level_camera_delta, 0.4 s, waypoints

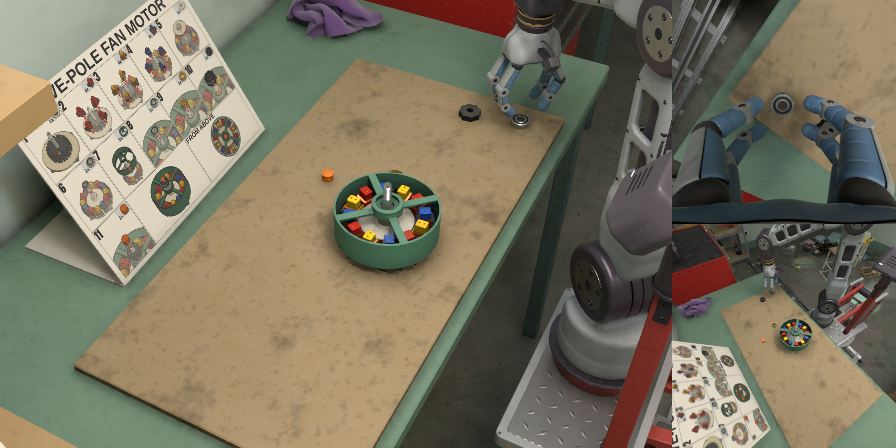R 311 939 1276, 0 100 -1, -96 -1 -27, 44, tips 19 -30 146, 18 30 147, -18 30 146, -18 -30 147. Base. Camera 1005, -1 70 72, 100 1 0

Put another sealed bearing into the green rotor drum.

R500508502501499500499t500500500i500501499m500501500r500500500 B500500500
